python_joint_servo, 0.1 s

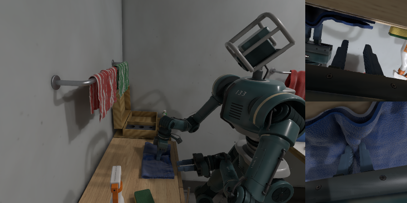R joints 34 7 -45 97 22 -107 50, 452 -38 13, 18 1 -98, 2 100 1, 13. L joints 38 31 -109 122 -52 -101 99, 356 80 48, 99 -2 -16, 2 100 0, 30. Torso joints 391. Base. Camera 513 781 585, -2 -95 -30, -100 1 3
right.servo_j([0.586, 0.122, -0.793, 1.686, 0.388, -1.870, 0.871])
right.gripper.move(0.013)
left.servo_j([0.661, 0.545, -1.894, 2.136, -0.901, -1.763, 1.736])
left.gripper.move(0.030)
torso.move(0.391)
base.move(0.000, 0.000, 0.000)

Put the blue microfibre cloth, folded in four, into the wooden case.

right.servo_j([0.581, 0.124, -0.795, 1.681, 0.385, -1.860, 0.870])
right.gripper.move(0.006)
left.servo_j([0.661, 0.545, -1.893, 2.136, -0.899, -1.762, 1.736])
